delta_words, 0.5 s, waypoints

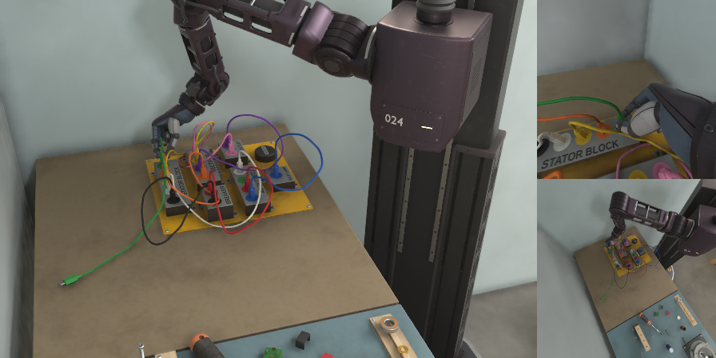R -245 774 1297, -9 76 -65, -95 14 29, 2, tips 13 29 104, 13 50 106, 6 38 53, -9 36 47, -18 35 43. Base. Camera 829, -1 55 84, 100 1 0

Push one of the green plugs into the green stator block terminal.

R down 6 tipleft 1 close 2t500510497i502487496m500500501r500500500l500500500 B500500500
